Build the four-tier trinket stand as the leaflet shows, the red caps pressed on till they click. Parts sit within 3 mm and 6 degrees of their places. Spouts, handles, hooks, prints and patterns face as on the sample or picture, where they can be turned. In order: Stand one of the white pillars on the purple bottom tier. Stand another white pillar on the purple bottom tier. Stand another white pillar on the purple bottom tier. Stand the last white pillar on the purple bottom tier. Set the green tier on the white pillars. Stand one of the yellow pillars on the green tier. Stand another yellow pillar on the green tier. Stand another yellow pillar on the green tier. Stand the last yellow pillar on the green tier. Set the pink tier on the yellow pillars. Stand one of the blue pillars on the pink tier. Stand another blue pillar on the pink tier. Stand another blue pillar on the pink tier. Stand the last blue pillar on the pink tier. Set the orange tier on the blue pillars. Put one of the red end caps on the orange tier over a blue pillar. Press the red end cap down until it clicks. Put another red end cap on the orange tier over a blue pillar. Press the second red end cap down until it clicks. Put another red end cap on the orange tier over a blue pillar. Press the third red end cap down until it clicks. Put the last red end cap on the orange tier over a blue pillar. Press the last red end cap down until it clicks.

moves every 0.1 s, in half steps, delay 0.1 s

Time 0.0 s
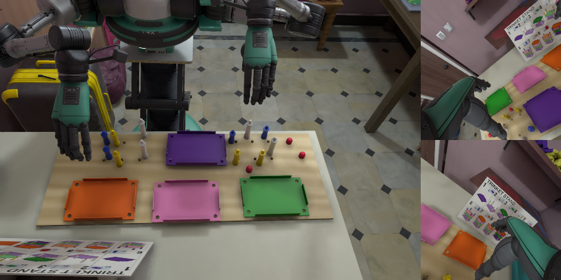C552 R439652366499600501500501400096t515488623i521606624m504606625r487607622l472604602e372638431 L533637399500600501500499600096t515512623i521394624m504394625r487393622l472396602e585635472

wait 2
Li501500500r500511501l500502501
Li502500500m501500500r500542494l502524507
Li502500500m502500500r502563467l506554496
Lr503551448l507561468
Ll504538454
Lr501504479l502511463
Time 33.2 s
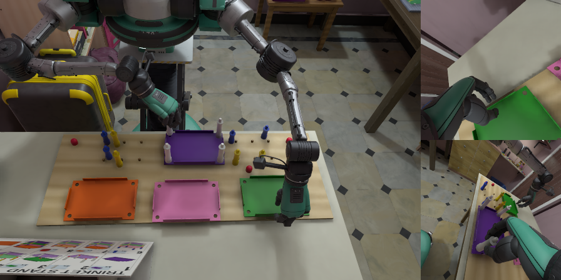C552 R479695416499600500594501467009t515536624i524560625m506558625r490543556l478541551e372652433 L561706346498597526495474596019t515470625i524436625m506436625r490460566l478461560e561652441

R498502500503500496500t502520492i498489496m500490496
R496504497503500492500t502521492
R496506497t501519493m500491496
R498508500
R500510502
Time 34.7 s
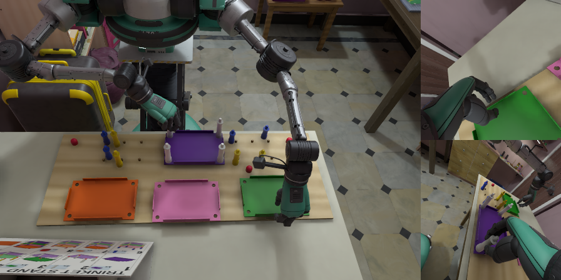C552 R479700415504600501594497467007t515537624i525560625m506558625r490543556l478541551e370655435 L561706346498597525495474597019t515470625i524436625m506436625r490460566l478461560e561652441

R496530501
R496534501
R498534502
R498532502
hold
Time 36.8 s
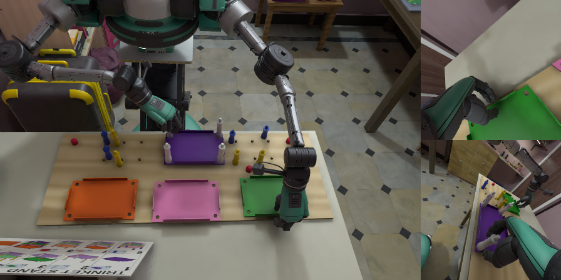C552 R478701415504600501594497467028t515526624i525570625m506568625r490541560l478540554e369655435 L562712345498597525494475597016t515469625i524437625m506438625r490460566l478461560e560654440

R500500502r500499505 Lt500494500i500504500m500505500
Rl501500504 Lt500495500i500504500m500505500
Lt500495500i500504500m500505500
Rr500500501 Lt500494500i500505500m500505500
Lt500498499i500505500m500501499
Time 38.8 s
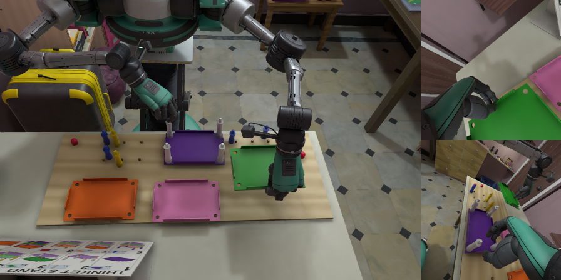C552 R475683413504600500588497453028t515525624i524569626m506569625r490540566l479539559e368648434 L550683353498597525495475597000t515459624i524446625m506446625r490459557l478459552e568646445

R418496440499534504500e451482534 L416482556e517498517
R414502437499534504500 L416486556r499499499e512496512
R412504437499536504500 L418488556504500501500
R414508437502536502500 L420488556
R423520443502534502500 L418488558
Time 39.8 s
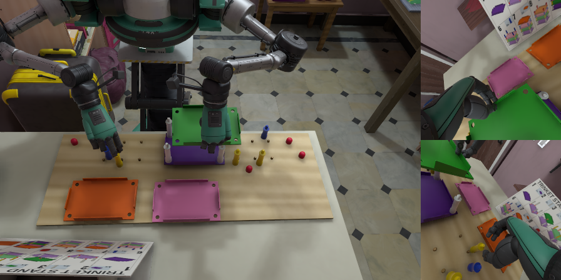C552 R440692388499600500551500414028t515525624i524569626m506569625r490540566l479539559e352646448 L507676384499596528495472596000t515459624i524446625m506446625r490458556l478458551e570647447

L463530526
L486534512
L497522504
hold
L500500500
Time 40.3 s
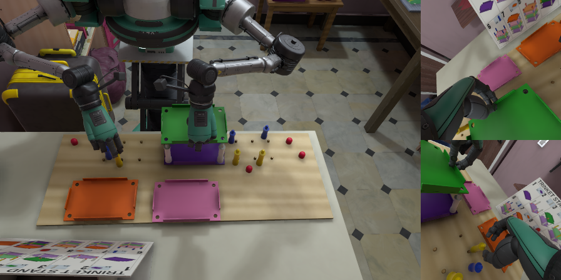C552 R440692388499600500551500414028t515525624i524569626m506569625r490540566l479539559e352647448 L500683389498596529496470595000t515459624i524446625m506446625r490458556l478458551e568649446

hold
hold
L500504500494502499500t503475489m499514492r500499500
L500508502486504497500
L499510504482504497500
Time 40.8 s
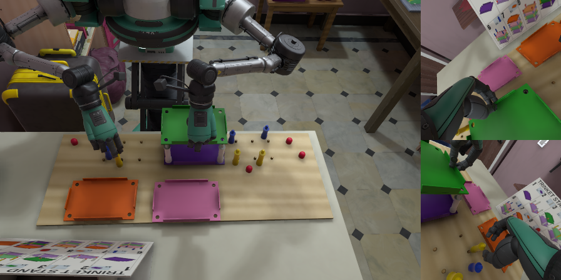C552 R440692388499600500552500414028t515525624i524569626m506569625r490540566l479539559e352647448 L500684388499596527496473596000t516459624i524447625m508446625r490457556l478458551e568650447

L499508504482504499500
L502510502488502498500
L500510500494502499500
L500510500
L500510500500500500500
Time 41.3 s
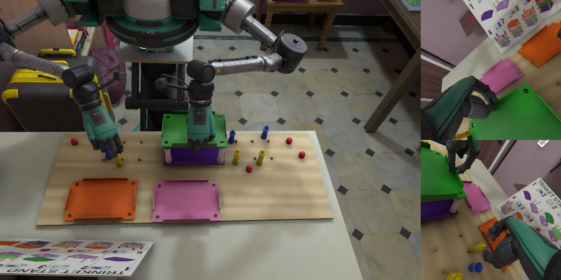C552 R440692388499600500552500414028t515525624i524569626m506569625r490540566l479539559e352647448 L500687388501599516499484599000t516459625i524447625m509447625r490457556l478458551e571651450

L500512500
L500512500
L500510500
L500510500
L500508500
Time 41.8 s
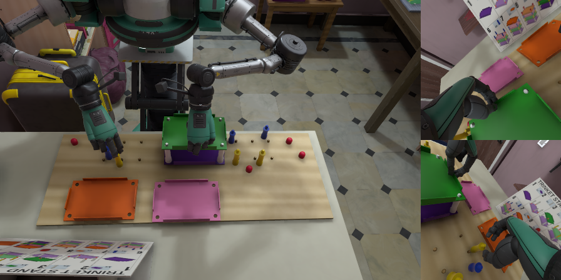C552 R440692388499600500552500414028t515525624i524569626m506569625r490540566l479539559e352647447 L500690388501599516499484599000t516459625i524447625m509447625r490457556l478458551e571652451

hold
hold
Lt501482493i498507497m497511494
L500498500t500495498i499502499m499503498
Lt500501500i500499500m500499500
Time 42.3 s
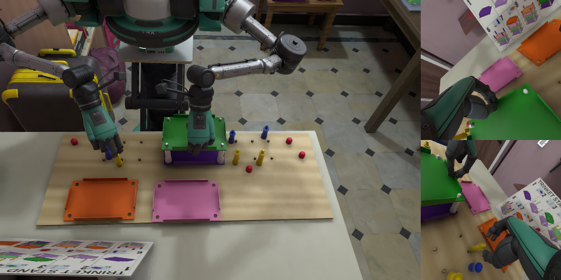C552 R440692388499600500552500414028t515525624i524569626m506569625r490540566l479539559e352647448 L500691388501599516499484599000t516459625i524447625m509447625r490457556l478458551e571652451

Lt500501500i500499500m500499500
Lt500501500i500498500m500498500
Lt500502500i500497500m500498500
Lt500506499i500494500m500493499r500501502l500501501
Lt499509499i500491500m499491500r500503503l500501504
Li500494500m499493500r500502506l501502506
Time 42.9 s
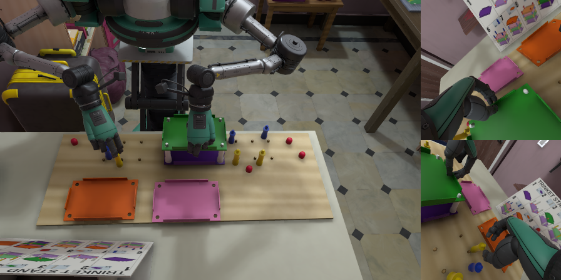C552 R440692388499600500552500414028t515525624i524569626m506569625r490540566l479539559e352647447 L500690388501599516499484599006t516463625i524442625m509443625r490457556l478459551e571652451

L502496502t499504500m498497500r500500505l500500504
L502480502498504500500m498500500r500500503l500500502
L506464501496508499500t500503500i499497500m499497500r500500502l500500502
L526458505496512501500t500504500i499495500m499495500r500500502
L548464507494514501500r500500502
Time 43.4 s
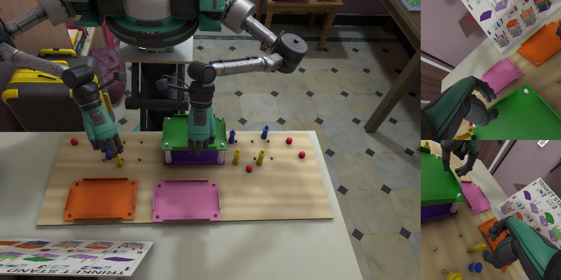C552 R440692388499600500552500414028t515525624i524569626m506569625r490540566l479539559e352647447 L501687388501599514501486599020t515471624i524436625m507436625r490459563l478460557e572651451

L572482509494518501500r500500502l501500501
L587498512491522502500l501500501
L593508513491524502500
L593514513491522502500r500501501l500501501
L581526511491520502500
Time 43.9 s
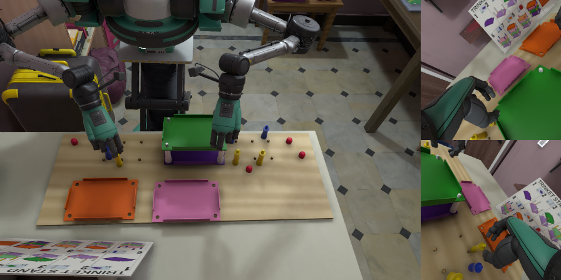C552 R440692388499600500552500414028t515525624i524569626m506569625r490540566l479539559e352647448 L520683391501600507519492598028t515474624i523431625m506431625r490459565l479460559e584645470

L564536508493518503500
L538540503495514503500
L516538501496510501500
L504524501
hold
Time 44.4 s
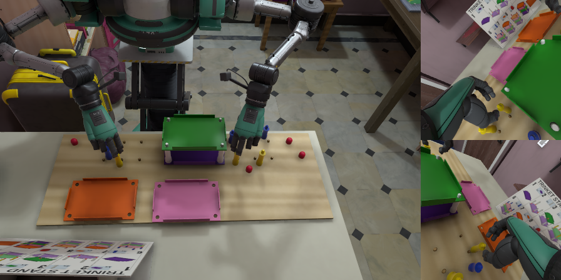C552 R440692388499600500552500414028t515525624i524569626m506569625r490540566l479539559e352647448 L534692392499600501534499594028t515474624i523431625m506431625r490460566l478461559e589639485

hold
hold
L498512502
L498526502
L500536500
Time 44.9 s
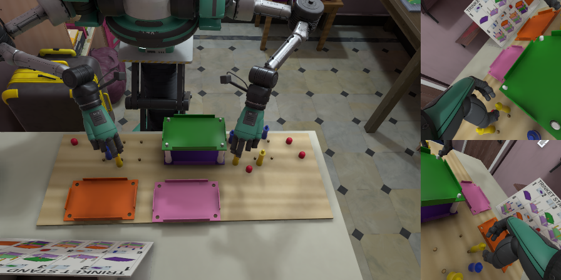C552 R440692388499600500552500414028t515525624i524569626m506569625r490540566l479539559e352647447 L534695392500600501534499594028t515474624i523431625m506431625r490460566l478461559e589639485

L502538500t500498500i500501500m500502500
L500536500t500496500i500503500m500504500
L500528500t500496500
L500516502t500496500i500503500m500504500
Lt500496500i500503500m500504500
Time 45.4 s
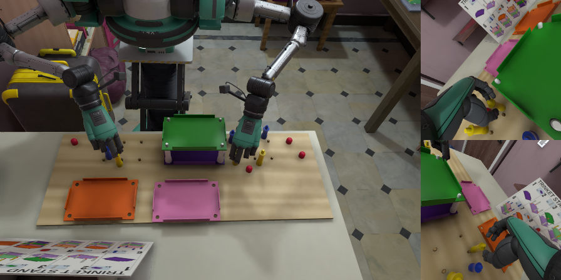C552 R440692388499600500552500414028t515525624i524569626m506569625r490540566l479539559e352647447 L534704392500600501534499594022t515471624i523434625m506435625r490460566l478461559e589641484

Li500503500
Lt500497500i500504500m500504500
Lt500497500m500504500
L500496500t500496500i500504500m500504500
L500480500500502500500t500501500i500504500m500499500
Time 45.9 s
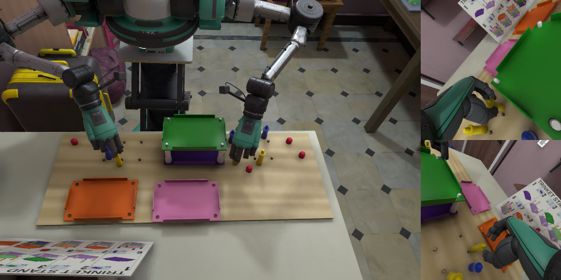C552 R440692388499600500552500414028t515525624i524569626m506569625r490540566l479539559e352647447 L534704392500600501534499594013t515467624i523439625m506440625r490460566l478461559e589641484

L500460500500504500500i500502500
L498436500500514500500t500493498m500503499r500500499
L496416501502522500500t501486496i499503499m500506498r500500497l501500497
L486402501502528500500t501488497
L471402501500530502500t501489497i499505498m500506498r500500497
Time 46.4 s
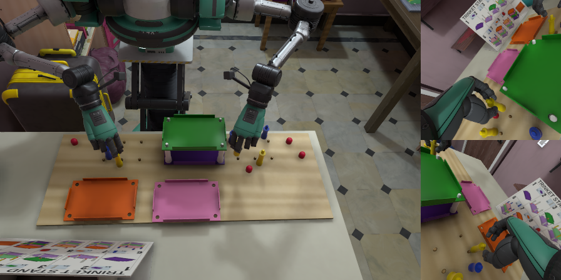C552 R440692388499600500552500414028t515525624i524569626m506569625r490540566l479539559e352647447 L533688392500600501545499589010t515465624i524440626m506441625r490460564l479461558e589639485

L453422501500528502500t501488496i499506497r500500497l501499497e492502464
L445450502500524500500t502486495i499507497m499507497e491506460
L455486500500518500500t502485495m499507497r500500497
L473512501502510500500r500499497l500500498
L490516500500504500500t501489496i499506498m500506497l500500498
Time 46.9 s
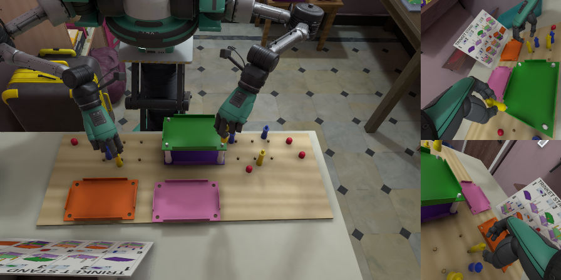C552 R440692388499600500552500414028t515525624i524569626m506569625r490540566l479539559e352647447 L522675392500600501563499577009t515464624i524440625m506441625r490460560l479460554e587640477

Lt501490497i499505499m500505498r500499497l500500498
Ll500499498
Lr500499498
Lt500488496i499507497m500506497
L504500503494500501500t501483494i498509497m500508496r499498499l500499500
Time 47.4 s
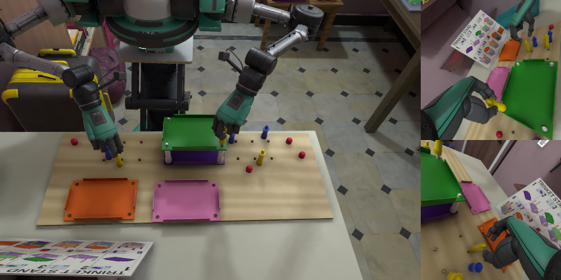C552 R440692388499600500552500414028t515525624i524569626m506569625r490540566l479539559e352647447 L521676392500600501564499577009t516465624i524439625m506441625r490459557l479459551e587640477

L503502505487500502500
L503506505t501482493i498509497m500508496l500499500
L502510502
L500510498
L500510498t501483494
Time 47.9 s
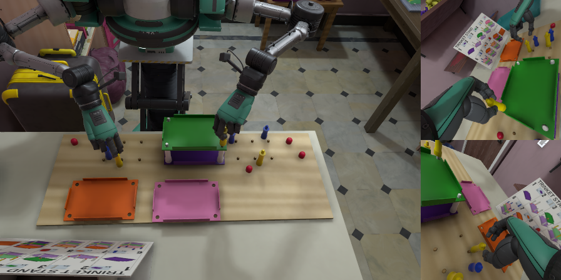C552 R440692388499600500552500414028t515525624i524569626m506569625r490540566l479539559e352647447 L522678393499600495564504577009t516464624i523440625m506442625r490457556l478458551e588639480

L500510500
L500510502
L500514502t501480492i499511496m499510496
L502516502t501477491i498512495m499511495
L502518500t502475490i498513495m499512495
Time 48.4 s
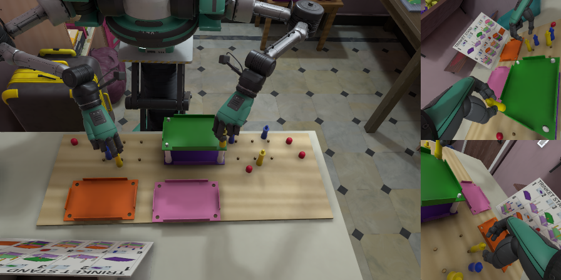C552 R440692388499600500552500414028t515525624i524569626m506569625r490540566l479539559e352647447 L522679393499600495564505577008t515464624i524440625m506442624r490457556l478458551e588640480

L502520500
L502522502i498513495
L502524502
R500500498 L502526500
L502528500
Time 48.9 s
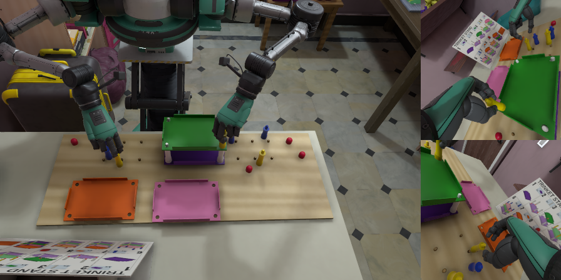C552 R440692388499600499552500414028t515525624i524569626m506569625r490540566l479539559e352647447 L522681393498600494564505577007t515463624i524440625m505443624r490457556l478458551e588640481

L502532500502500498500t503475489i498512496
L502534500
L502532502
hold
L500530502
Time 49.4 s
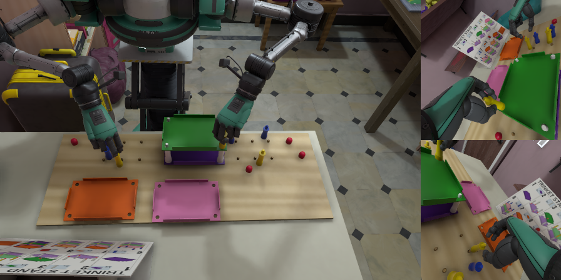C552 R440692388499600499552500414028t515525624i524569626m506569625r490540566l479539559e352647447 L522682393499600493564506577005t515461623i525439625m504444624r490457556l478458551e588640481

hold
hold
R501514496 L500528502502502498500t503480492i497512496m501509496
R501528496 L499526504500502500500t502486495i498509498m501506498
R501538496 L499514504t501495498i499503499m500502499
R501538496t500501501i500496500m500497500 L500502502t499500500i499500500m499500500
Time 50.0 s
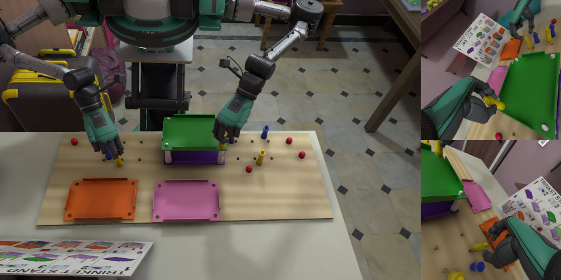C552 R440695388499600499552500414028t515525624i524569626m506569625r490540566l479539559e352648448 L522682393498600492564508576005t515461623i525438626m505444624r490457556l478458551e588639482

R500534498t500503501i500494500m500495500 L498500500t500501500i500499500m499499500
R500528500t500504500i500493499 Lt500501500i500499500m500498500
R500516502t500505500i500493500m500495500 L500500502t500502499i500498499m500497500
Rt500505500i500494500m500495500 Lt500506500i500495500m500493501r500501501l500501501
Rt500504500i500495500m500495500 Lt500510501i499493500m501490501r500503503l500500503
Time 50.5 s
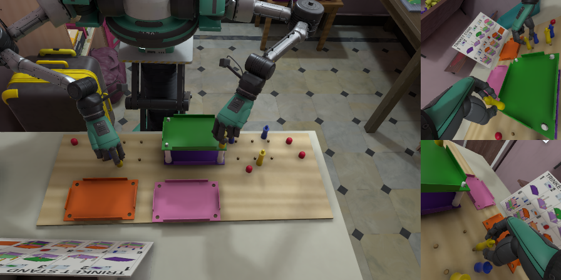C552 R440703388499600500551500414017t515530624i524560626m506562625r490540566l479539559e352651448 L522682393499600493564506576011t515464623i525436625m504441624r490457556l478458551e588639482

Rt500505500i500494500m500495500 Li499495500m502490501r500502506l500501504
Rt500501500i500499500m500495500 Li499499500m502495501r500500505l501503504
R500498500m500495500 L500498500r500500503l501502505
R500484500t501506498i499495498m500499499 L500480500m501501500r500500502
R502464500500496500500t501514496i498492497m500497497r500500498l500500498 L500460500t500501501r500500502
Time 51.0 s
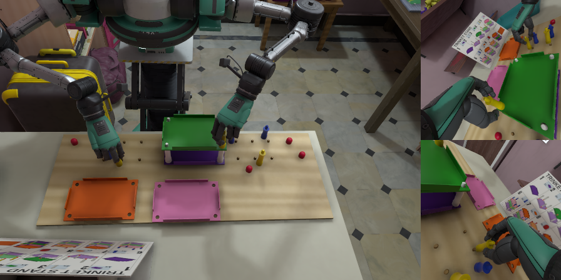C552 R440702388499600500552500414012t515531625i524557626m506557626r490540566l479539559e352651448 L522682393499600493564506576028t515474624i524431625m506431625r490459562l478461557e588639482

R510440500500488500500t501516495i498491497m500496497r500500497 L502446500502496500500r500500502l500500502
R524426502502480500500t502514496l501500497 L506444501502494500500r500500502
R552424504500474500500m500494498r500500497 L522460500502494498500r500500502
R576434506500472500500t503514496r500500497l501501498 L545482498504494499500l501500500
R588442506500472502500r500500497l500500498e557476447 L568512496504492501500
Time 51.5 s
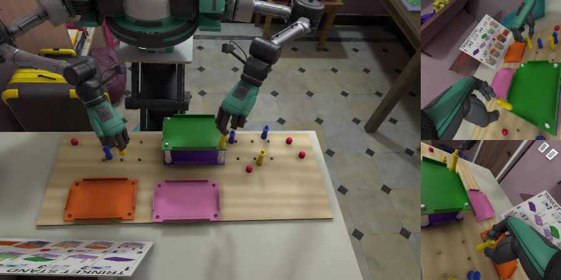C552 R448685388499600499565500424009t514533624i524556626m506557625r490540562l479539556e355646444 L525670393499600495561505579028t515475625i524431625m507432625r490460565l478461560e588638482

R591446505500472502500m499494497r500500497l500500498 L582538497504490501500
R592446507500472500500t502515495r500500497l500500498 L588550498506490499500
R588452508500472498500i498491497l500501498 L586554496506490499500
R577470504500476498500t502516495r500501498l500501498 L574562495504490501500
R562492503500480500500l500501498 L560568497504490501500
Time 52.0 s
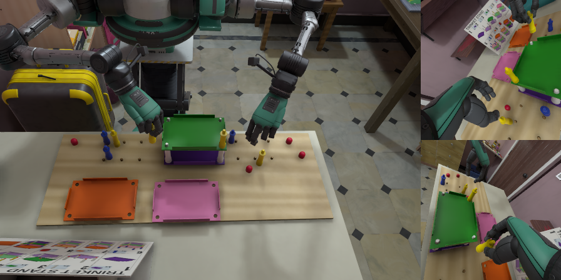C552 R472671390499600500582501443008t514533624i525556626m506557625r491540558l479540553e372640431 L547681392499600499554501584028t515475625i524431625m507432625r490460566l479461560e589634490

R538516503500486500500t503516495m500493497r499501498 L537560499
R516528501500490498500r499501499l500501499 L514546501502496498500
R502520500 L502524500
R498506502
Rr500502499
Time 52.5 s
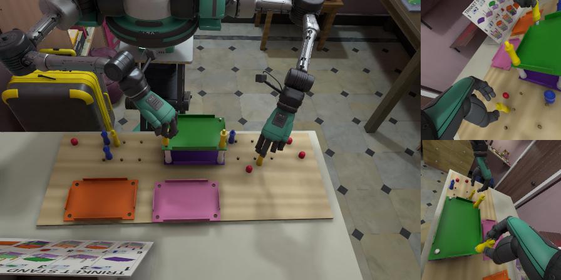C552 R479675390499600500587501452008t514534624i525556626m506557625r490542557l478542551e380641428 L554693392499600502550499587028t515475625i524431625m507432625r490460566l479461560e590635491

hold
Rt503519494i497489496m500492496
R500500502499500494500t504525490i496486494m500489494
R500502502500500490500
R498506502t504526490i496485494m499488494
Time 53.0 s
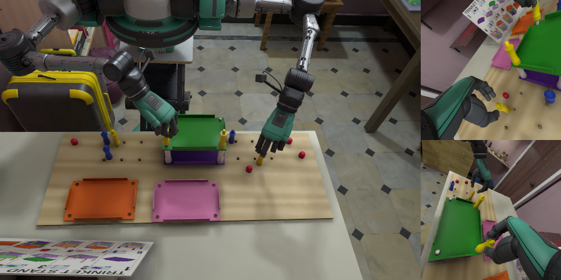C552 R480675391502600500587498452008t514534624i524556626m506557625r490543556l478542551e379642428 L554693392499600502550499587028t515475625i524431625m507432625r490460566l479461560e590635491

R500508500
R500510500
R500512500
R500510502
R500512502
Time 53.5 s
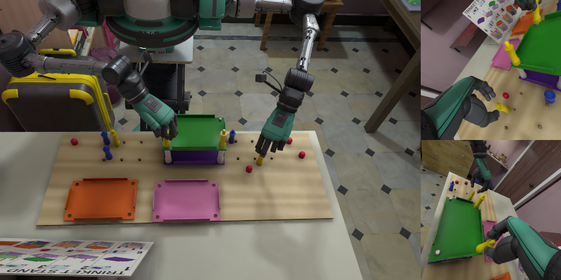C552 R479677390504600500587497451007t514534624i524556626m505557625r490543556l478542551e377644429 L554693392499600501550499587028t515475625i524431625m507432625r490460566l479461560e590635491

R498516502500500500500t504528488i496483493m500487493
R498518500
R498522500
R498524500
R498526502
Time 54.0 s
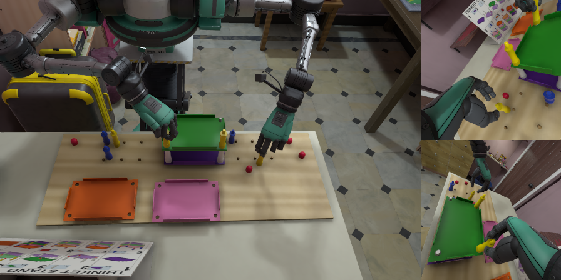C552 R479678391505600499587495451007t514535624i523557626m506557625r490543556l478542551e377645429 L554693392499600501550499587028t515475625i524431625m507432625r490460566l479461560e590635491

R498530500
R498532500
R496534499
R496538499
R496538499
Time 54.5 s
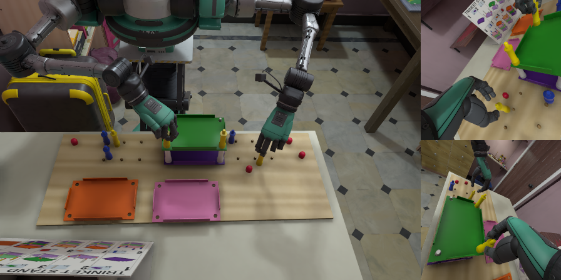C552 R480680391505600498587495452007t514535624i523557626m506557625r490543556l478542551e377645429 L554693392499600501550499587028t515475625i524431625m507432625r490460566l479461560e590635491

R496538501
R496540501
hold
hold
hold
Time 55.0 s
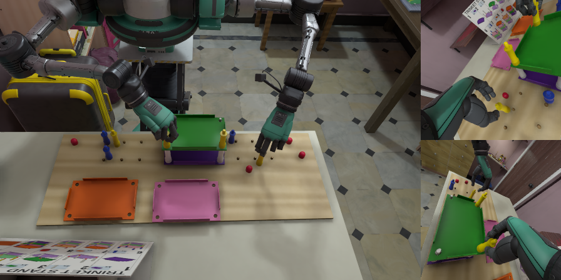C552 R479681391505600498587495452007t513535624i523557626m506558624r490543556l478542551e376646430 L554693392499600501550499587028t515475625i524431625m507432625r490460566l479461560e590635491

hold
R498516500t502515495i499491497m500493497 L500512498
R498504500t500499500i500499500m500499500 L500526498
R498504500i500501500m500501500 L500536498
Rt500499500i499502500m500502500 L500538498t500496499i499503500m500502500
R498504502t500499500i499502500m500502500 L500534500t500494499i499505500m500504500
